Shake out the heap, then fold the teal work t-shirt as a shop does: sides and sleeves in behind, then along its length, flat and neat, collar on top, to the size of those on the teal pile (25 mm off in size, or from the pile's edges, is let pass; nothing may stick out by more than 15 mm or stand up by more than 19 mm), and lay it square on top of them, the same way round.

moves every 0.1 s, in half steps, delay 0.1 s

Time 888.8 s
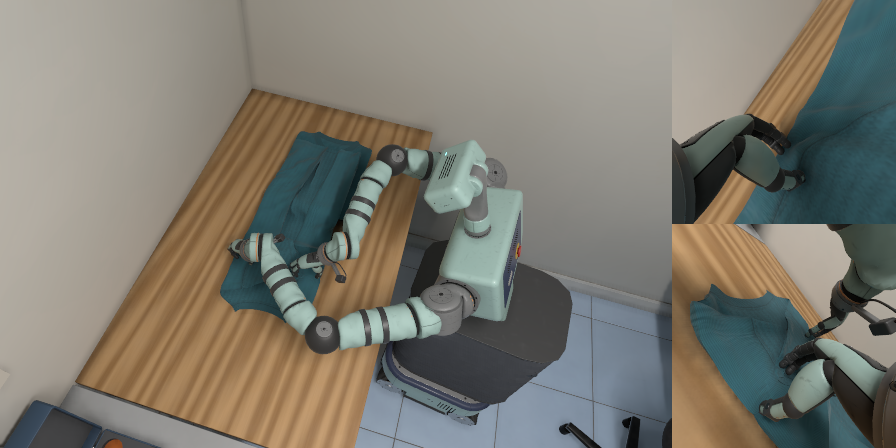C556 R499811418496600501400496509049t512509605i518570605m503570605e559749480 L451811430501600500583500444034t513484604i518438605m503438605e513770356

R503462501 L503462501
R505464502t500503500i500497500m500498500 L503462503i500501500
R516478506499504503500t501511499i500492500m500496500 L500476511497496499500m500501500
R524492509500508504500t500502499i500495500m500495500 L498492520497494497500t500499500i500502500m500502500
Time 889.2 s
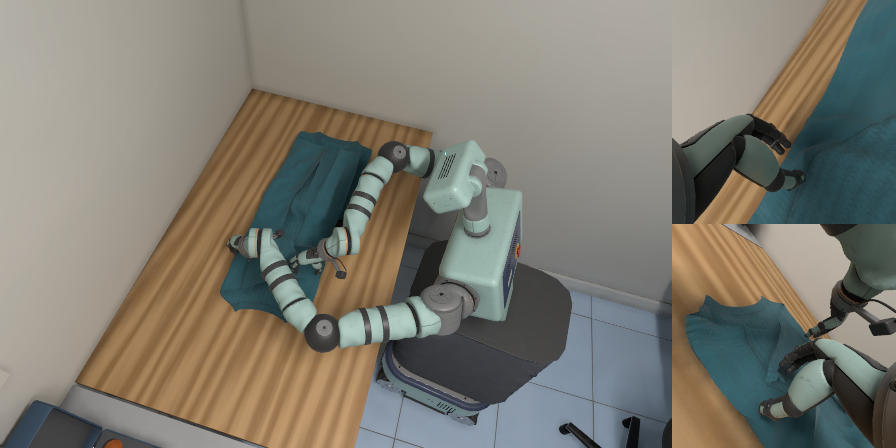C556 R499805418495600501401495509046t513510605i518569605m503569605e560745481 L451805431501600500583500445033t513483604i518438605m503438605e512767358

R525498513502510504500i500499500m500499500 L496496526498492496500t500495499i500503499
R528498514501510502500t500504499i500496499m500497499 L494498527498490496500t500498500i500502500m500502500
R529498511502510504500t500502500i500497500m500498500 L496498526497492497500t500497500i500503500
R527498512502510504500t500504500i500495500m500495500 L496498526497492497500t501492499i500506499m500503499
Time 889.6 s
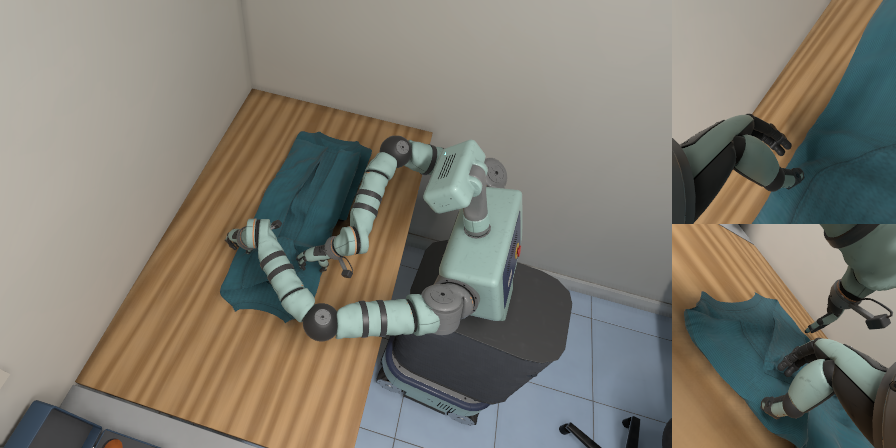C556 R504805420493600501402492517037t513515604i518563605m503565605e561741482 L449805436504600498587496450028t513481604i517441605m503440605e511767366

R527498512500508504500t500503500i500496500 L496498526498492496500t500499500i500501500m500501500
R525498513500508504500t500504500i500497500m500495500 L498496525498492496500
R517498508t500502500m500499500 L500498515i500497501
Rt500508499i500495499m500498499
